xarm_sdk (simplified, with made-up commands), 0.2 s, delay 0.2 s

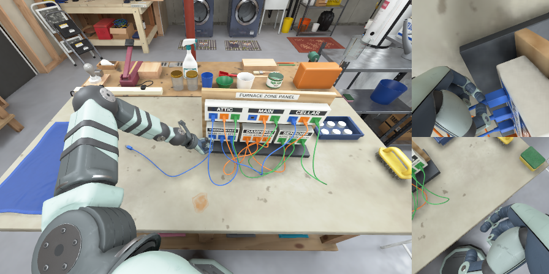R 461 -334 348, -20 80 -57, 58 -37 -72, 20, tips 14 17 90, 14 62 92, 5 37 62, -8 34 56. L 562 265 73, 83 -54 -11, 18 8 98, 0, tips 10 -34 89, 16 -45 92, 6 -38 52, -8 -36 47. Base. Head 31 49. Camera 115 37 678, 57 34 -75, 52 -86 0
right.set_servo_cartesian([461.1, -334.0, 348.0, -128.4, -23.0, 31.1])
right.set_gripper_position(209)
right.move_thumb(13.8, 16.9, 90.2)
right.move_index(13.7, 61.8, 91.7)
right.move_middle(5.4, 36.8, 62.2)
right.move_ring(-8.1, 33.8, 55.7)
left.set_servo_cartesian([562.1, 264.5, 73.4, 96.3, 9.2, 57.9])
left.set_gripper_position(0)
left.move_thumb(10.2, -33.9, 89.2)
left.move_index(15.7, -44.7, 91.6)
left.move_middle(5.6, -37.6, 52.5)
left.move_ring(-8.3, -36.3, 46.7)
base.move(0.0, 0.0, 0.0)
head.move(31.1, 48.8)

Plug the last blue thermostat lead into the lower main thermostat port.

right.set_servo_cartesian([464.4, -332.5, 347.1, -128.4, -22.9, 31.1])
right.set_gripper_position(208)
right.move_thumb(13.8, 16.7, 90.2)
right.move_index(13.9, 61.5, 91.9)
right.move_middle(5.4, 36.8, 61.5)
right.move_ring(-8.1, 33.8, 55.8)
left.set_servo_cartesian([568.9, 266.3, 74.5, 95.7, 8.8, 58.3])
left.move_thumb(19.8, -58.2, 69.5)
left.move_index(22.7, -19.0, 67.3)
left.move_middle(5.6, -37.1, 52.8)
left.move_ring(-8.3, -35.9, 47.0)
base.move(0.1, 0.1, 0.0)
head.move(31.0, 48.8)
